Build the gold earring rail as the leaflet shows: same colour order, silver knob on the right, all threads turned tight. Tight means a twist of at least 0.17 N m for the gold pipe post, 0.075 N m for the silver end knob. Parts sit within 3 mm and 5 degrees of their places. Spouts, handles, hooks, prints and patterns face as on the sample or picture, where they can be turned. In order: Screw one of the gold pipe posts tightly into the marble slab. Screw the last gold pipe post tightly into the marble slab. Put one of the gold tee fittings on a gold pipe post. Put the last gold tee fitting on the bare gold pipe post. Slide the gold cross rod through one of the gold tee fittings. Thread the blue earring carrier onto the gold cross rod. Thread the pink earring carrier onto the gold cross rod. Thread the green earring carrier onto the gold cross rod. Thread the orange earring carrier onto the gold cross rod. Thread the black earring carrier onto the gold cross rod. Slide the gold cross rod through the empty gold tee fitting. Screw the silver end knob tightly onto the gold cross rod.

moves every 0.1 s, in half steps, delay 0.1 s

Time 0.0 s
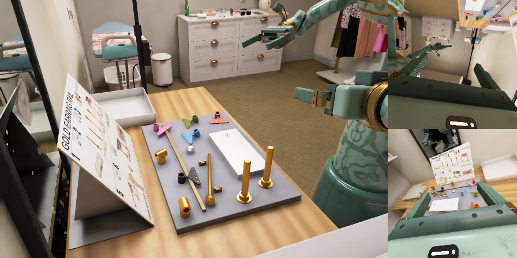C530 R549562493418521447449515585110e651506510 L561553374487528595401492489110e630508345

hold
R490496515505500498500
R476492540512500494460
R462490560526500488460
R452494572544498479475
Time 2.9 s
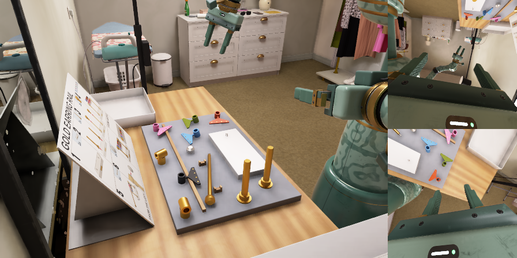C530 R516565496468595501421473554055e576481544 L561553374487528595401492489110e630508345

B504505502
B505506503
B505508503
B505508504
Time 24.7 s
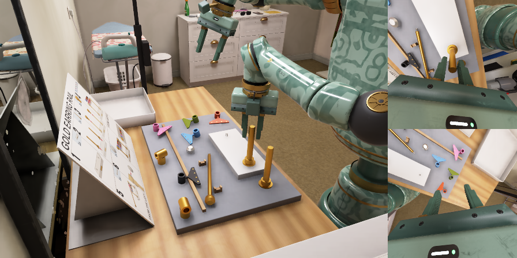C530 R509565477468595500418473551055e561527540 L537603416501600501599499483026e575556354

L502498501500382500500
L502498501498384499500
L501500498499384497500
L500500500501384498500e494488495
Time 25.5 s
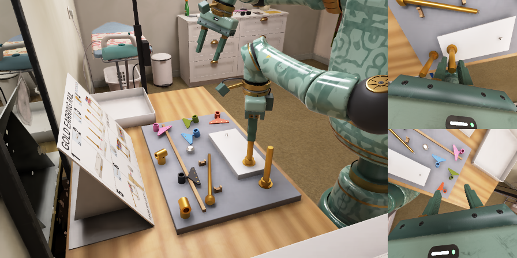C530 R509565477468595500418473551055e561527540 L537603416500600501515499599026e572549352

L503500499499384497500
L502498501498384499500
L502498501500392500500
L500498500500430500500
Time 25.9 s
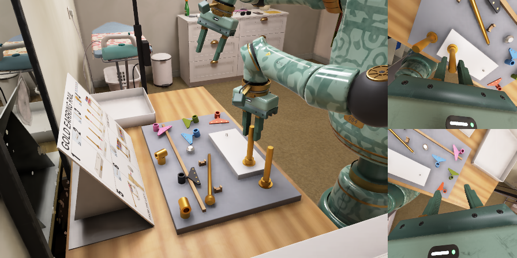C530 R509565477468595500418473551055e561527540 L538603416501600501428500569026e571545352

hold
L500500500500496500500
hold
L500500500500508500487
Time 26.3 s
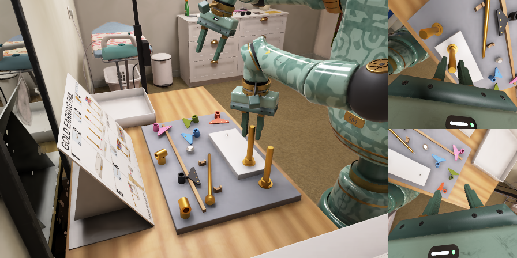C530 R509565477468595500418473551055e561527540 L537603416501600501410500544026e570543351

L500498500500548500500
L500498500502590501500e506522501
L500498500502612501500
L502498501502616501495
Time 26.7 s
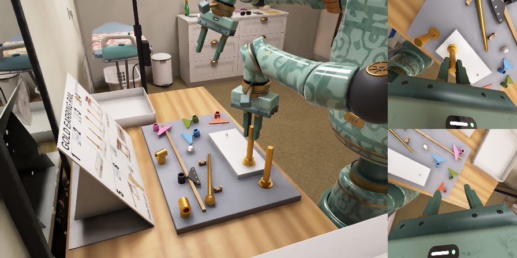C530 R509565477468595500418473551055e561527540 L537603416501600501429500570016e571545351

L500498500501616503500
L500498500501616503500
L500498500502614501500e509522504
L500498500502616501500
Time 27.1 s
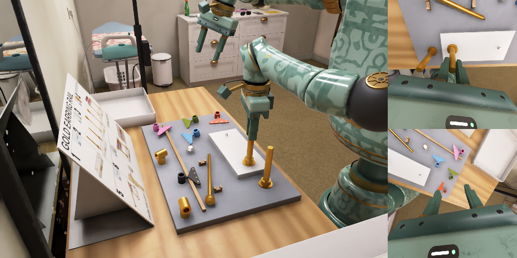C530 R509565477468595500418473551055e561527540 L537603416501600501495499600016e572549352

L502498501504616502500
L502498501504616502500
L502498501504616502500
L502498501502616501500e511520505
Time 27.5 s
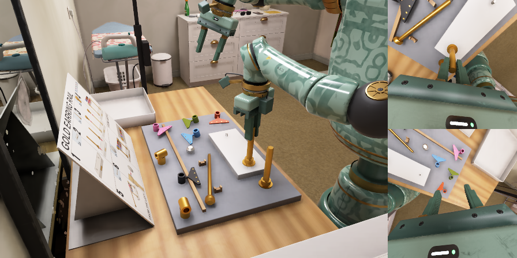C530 R509565478468595500418473551055e561527540 L537603416501600500571499571016e574552353

L502498501502616501500
L502498501503616499500
L502498501503616499500
L502498501503616499500
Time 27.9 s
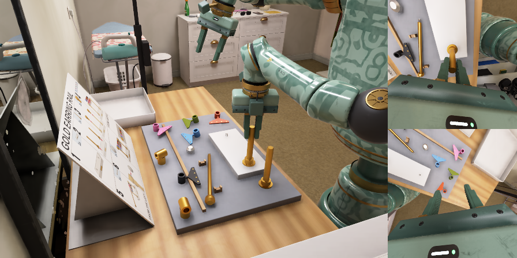C530 R509565477468595500418473551055e561527540 L537603416501600500599500484016e575556355

L502498501503616499500e510518507
L502498501502616501500
L502498501502616501500
L502498501503616499500
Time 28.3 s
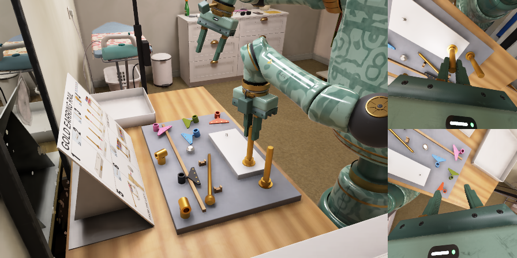C530 R509565477468595500418473551055e561527540 L537603416501600500562500422016e577559356

L502498501503614499500e508516506
L502498501502614501500
L502498501502616501500
L502498501502616501500
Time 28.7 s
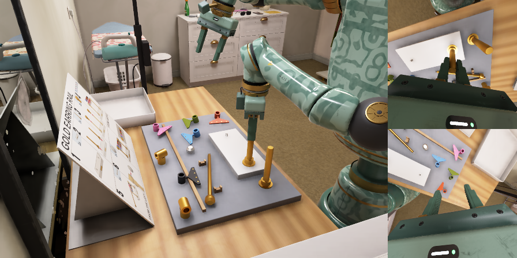C530 R509565477468595500418473551055e561527540 L537603416501600500473500404016e578561357

L502498501503616499500e510514507
L502498501503616499500
L502498501503616499500
L502498501503608499500
